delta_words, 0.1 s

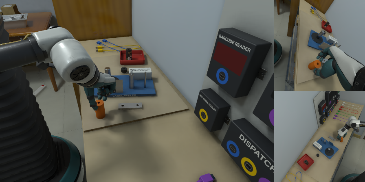R -122 368 450, 0 100 0, 27 0 96, 35, tips 15 21 125, 24 72 125, 6 72 125, -10 40 66, -22 39 60. Base. Camera 443, 0 59 81, 100 -1 0

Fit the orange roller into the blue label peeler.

R down 9 tipaway 0 close 9t500505500i500495500m500495500r500500500l500500500 B500500500
